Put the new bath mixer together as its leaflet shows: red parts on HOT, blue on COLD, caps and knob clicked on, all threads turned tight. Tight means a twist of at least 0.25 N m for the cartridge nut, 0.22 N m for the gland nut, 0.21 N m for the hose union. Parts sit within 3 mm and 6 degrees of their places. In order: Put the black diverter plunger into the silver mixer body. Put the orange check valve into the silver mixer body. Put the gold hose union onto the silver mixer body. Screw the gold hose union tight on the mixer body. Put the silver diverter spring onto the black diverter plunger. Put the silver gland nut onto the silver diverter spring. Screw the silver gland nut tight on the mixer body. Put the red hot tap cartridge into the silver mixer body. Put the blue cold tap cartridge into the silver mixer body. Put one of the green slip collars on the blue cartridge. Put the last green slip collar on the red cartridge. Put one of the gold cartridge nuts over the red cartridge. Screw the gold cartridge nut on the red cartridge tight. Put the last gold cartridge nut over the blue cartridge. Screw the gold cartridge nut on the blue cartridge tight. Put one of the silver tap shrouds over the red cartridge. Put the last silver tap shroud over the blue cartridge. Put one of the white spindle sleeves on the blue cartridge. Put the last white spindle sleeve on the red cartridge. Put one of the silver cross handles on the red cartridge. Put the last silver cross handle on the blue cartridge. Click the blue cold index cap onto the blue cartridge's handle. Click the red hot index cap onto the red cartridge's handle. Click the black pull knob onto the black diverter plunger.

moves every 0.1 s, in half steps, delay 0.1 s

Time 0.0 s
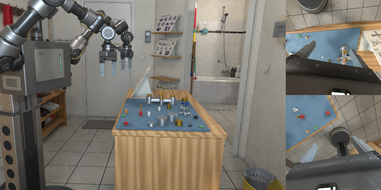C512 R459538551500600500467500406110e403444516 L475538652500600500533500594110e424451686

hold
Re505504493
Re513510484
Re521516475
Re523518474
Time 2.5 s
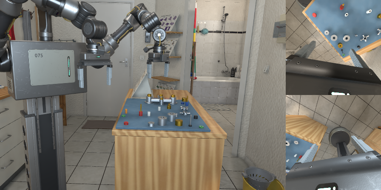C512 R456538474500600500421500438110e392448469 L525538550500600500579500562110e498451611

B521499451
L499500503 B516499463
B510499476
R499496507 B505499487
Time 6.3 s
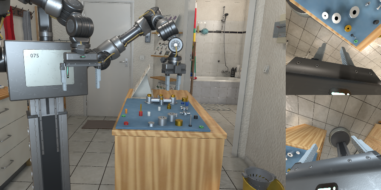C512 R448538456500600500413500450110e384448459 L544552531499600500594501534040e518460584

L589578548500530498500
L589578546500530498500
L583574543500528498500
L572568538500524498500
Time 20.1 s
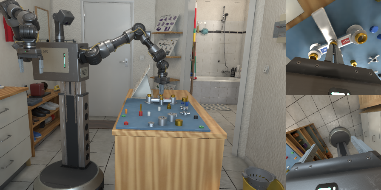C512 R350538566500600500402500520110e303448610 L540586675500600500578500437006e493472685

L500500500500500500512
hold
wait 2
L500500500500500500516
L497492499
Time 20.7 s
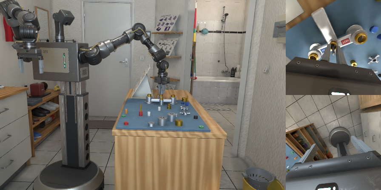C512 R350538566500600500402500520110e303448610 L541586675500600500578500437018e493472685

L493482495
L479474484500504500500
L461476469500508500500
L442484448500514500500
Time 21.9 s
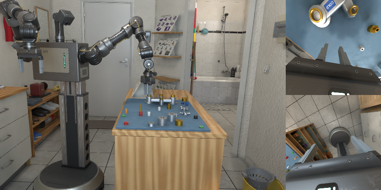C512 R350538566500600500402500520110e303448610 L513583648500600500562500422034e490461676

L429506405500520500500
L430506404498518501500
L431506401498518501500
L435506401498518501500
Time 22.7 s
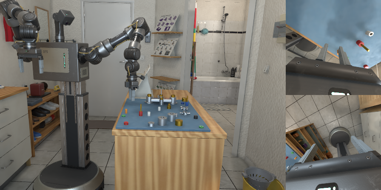C512 R350538566500600500402500520110e303448610 L486585610500600500539500408034e499467647

L471522445498510501500
L484526468
L492522486500502500500
L498512497
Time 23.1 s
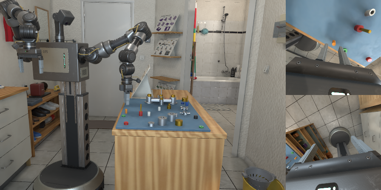C512 R350538565500600500402500520110e303448610 L480588599500600500533500406034e502475636

L499504498
hold
hold
hold
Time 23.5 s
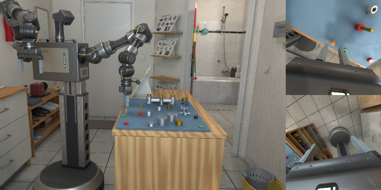C512 R350538566500600500402500520110e303448610 L479590598500600500532500405034e503477635

L501514502
L499528503
L499536503
L500534500
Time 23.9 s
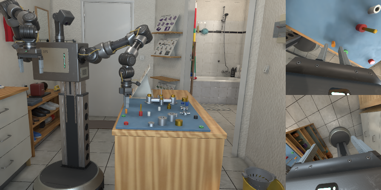C512 R350538566500600500402500520110e303448610 L479593598500600500533500405034e504479634

L500526500
L498518501
hold
hold
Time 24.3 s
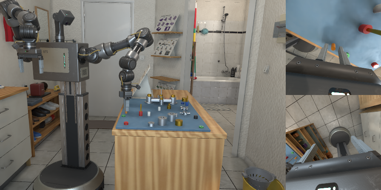C512 R350538566500600500402500520110e303448610 L479598598500600500532500405034e505484633

hold
L500500500500500500466
hold
hold
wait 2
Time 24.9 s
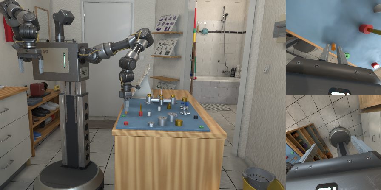C512 R350538566500600500402500520110e303448610 L479598598500600500532500405017e505484632

hold
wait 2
L501486502
L506470506
L517456518
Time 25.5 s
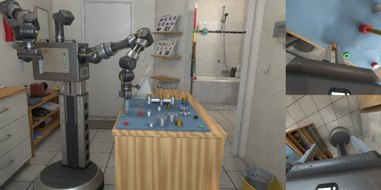C512 R350538565500600500402500520110e303448610 L480597598500600500532500405013e505484633

L532454535
L552462558
L570472573
L580478581
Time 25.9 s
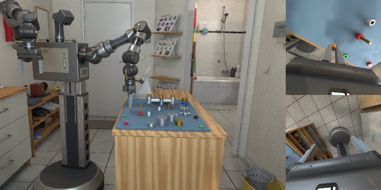C512 R350538565500600500402500520110e303448610 L487589606500600500532500405013e502473640

L583480583
L582480584
L582480584
L580478585
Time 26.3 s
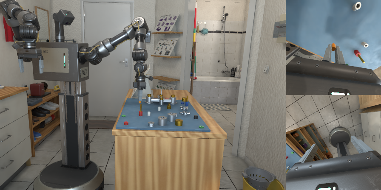C512 R350538566500600500402500520110e303448610 L502586621500600500532500405013e497465655

L582478584
L582480584
L583480583
L581480583
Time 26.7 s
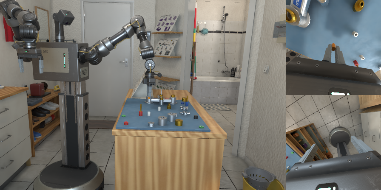C512 R350538566500600500402500520110e303448610 L516582635500600500532500405013e493461665

L580480583
L574482575
L565484568
L552496553
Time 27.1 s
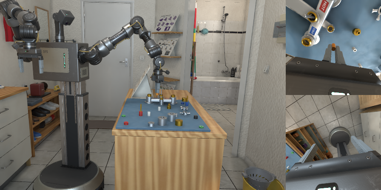C512 R350538566500600500402500520110e303448610 L532578652499600500532500405013e492461671

L539508540
L524516525
L513518514
L505516504
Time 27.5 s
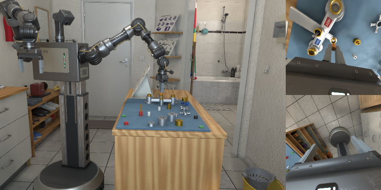C512 R350538566500600500402500520110e303448610 L539579659500600500532500405013e494464673

L501512502
L500506500
L500504500
L500502500
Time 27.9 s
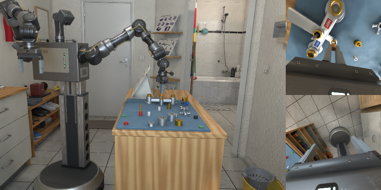C512 R350538566500600500402500520110e303448610 L540582659500600500532500405013e495466673

hold
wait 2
L497502499
L497506499
L499510498
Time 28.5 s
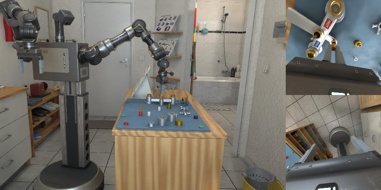C512 R350538566500600500402500520110e303448610 L540582659500600500532500405013e495467673

L500512500
L500512500
L498512501
L500512500
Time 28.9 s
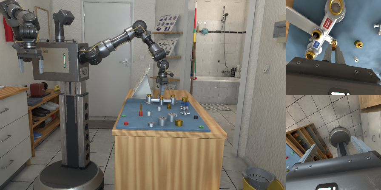C512 R350538566500600500402500520110e303448610 L540584659500600500532500405013e496468673

L500512500
L500512500
L498512501
L498514501
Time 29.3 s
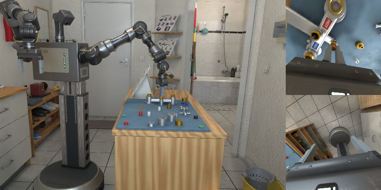C512 R350538566500600500402500520110e303448610 L540587659500600500532500405013e497470673

L498514501
L500512500
hold
L500504500
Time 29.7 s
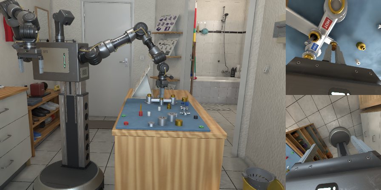C512 R350538566500600500402500520110e303448610 L540589659500600500532500405013e498471673

hold
hold
L500500500
hold
hold
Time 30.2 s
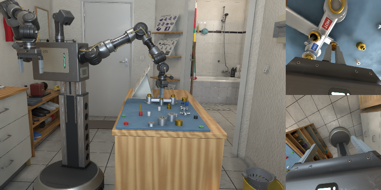C512 R350538566500600500402500520110e303448610 L540589659500600500532500405013e498472673

hold
L500500500500500500511
hold
hold
hold
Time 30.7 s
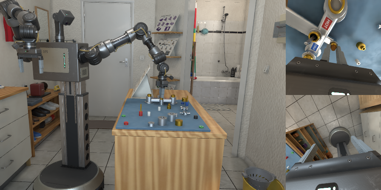C512 R350538566500600500402500520110e303448610 L540589659500600500532500405024e498472673

hold
L500490500
L499476498500500500525
L506462487
L512454470
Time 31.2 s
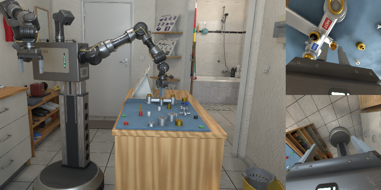C512 R350538566500600500402500520110e303448610 L540588659500600500532500405038e498470673

L528466440
L540488414
L543510403
L543516408
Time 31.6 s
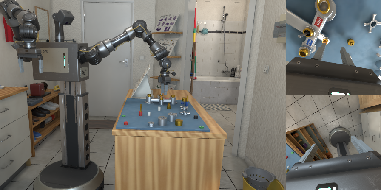C512 R350538566500600500402500520110e303448610 L544581650500600500532500405049e498469666

L533522430
L522526450
L512526472
L505520488
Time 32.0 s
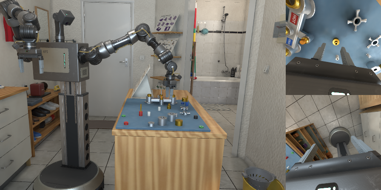C512 R350538565500600500402500520110e303448610 L551586635499600500532501405049e503475656

L502510496
hold
L498500501
hold
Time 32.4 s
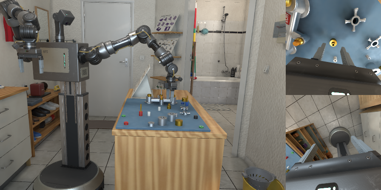C512 R350538566500600500402500520110e303448610 L552588633500600500532500405049e504478655

hold
hold
L500512500
L498526501
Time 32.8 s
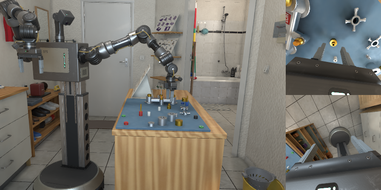C512 R350538566500600500402500520110e303448610 L552588633500600500532500405049e504478655

L497544499
L499552498
L499552498
L500540500
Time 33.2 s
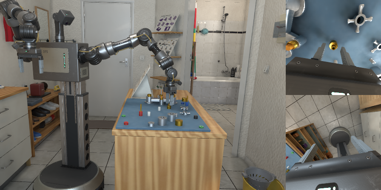C512 R350538566500600500402500520110e303448610 L551597633499600500532500405049e506483654

L500526500
L498514501
hold
hold
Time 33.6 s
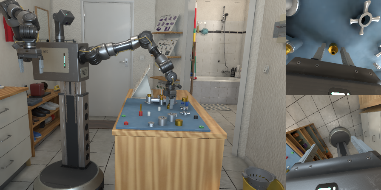C512 R350538566500600500402500520110e303448610 L551601633500600500532500405049e508487653

L500500500
L500500500500500500460
L500500500500500500460
L500500500500500500460
L500498500500500500460
L500498500500500500468
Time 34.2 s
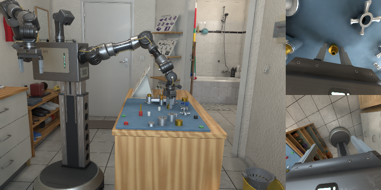C512 R350538566500600500402500520110e303448610 L551602633500600500532500405032e508487653

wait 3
L498500501
L498498501
L498486501
L498472504
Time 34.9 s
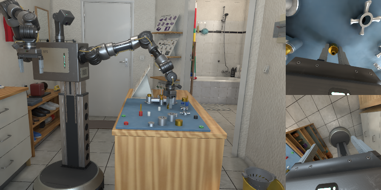C512 R350538566500600500402500520110e303448610 L551602633500600500532500405028e508487653

L494454513500496500500
L487442526500492500500
L479434547500486500500
L469434566500480500500
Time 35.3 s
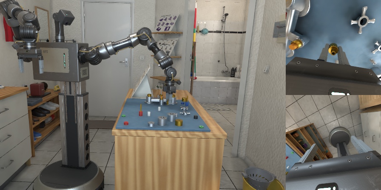C512 R350538565500600500402500520110e303448610 L550593636500600500535500406028e506481656

L464438581500476500500
L462442582498474501500
L465456578500476500500
L468470565500480500500
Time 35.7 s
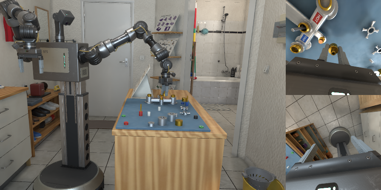C512 R350538566500600500402500520110e303448610 L544582651500600500549499413028e499470667

L476494546501486502500
L487512526501492502500
L495520512
L500514504500498500500
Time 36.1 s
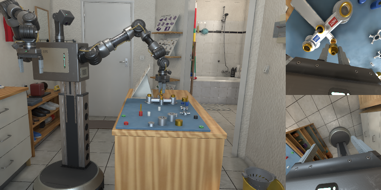C512 R350538566500600500402500520110e303448610 L540581659500600500557500418028e495466675

L499506503
hold
hold
hold
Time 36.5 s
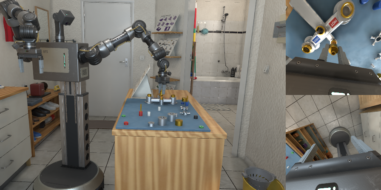C512 R350538566500600500402500520110e303448610 L540582659500600500557500418028e495468675

hold
hold
L500502500
L502504499
